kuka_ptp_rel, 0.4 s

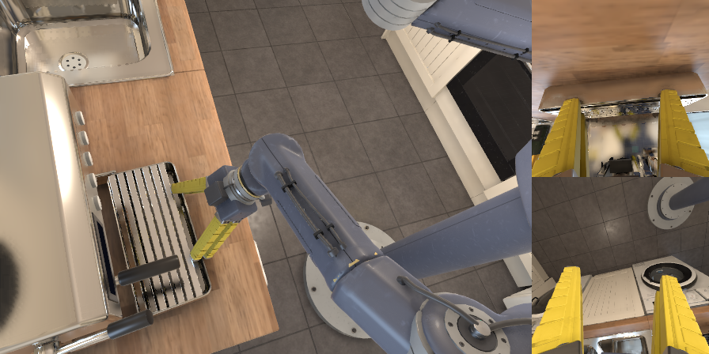R joints 92 -5 74 118 34 129 19, 374 -550 1144, 0 0 -100, 0 100 0, 110. L joints 93 12 -117 79 -148 83 -98, 781 93 956, 59 26 -77, -41 91 0, 110. Camera 741 292 1643, -14 -42 -90, -98 -6 18

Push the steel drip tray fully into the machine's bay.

L: PTP_REL {A1 -2.27, A2 -1.12, A3 1.64, A4 -12.70, A5 4.58, A6 -6.66, A7 -7.73}
L: GRIP(110.1)
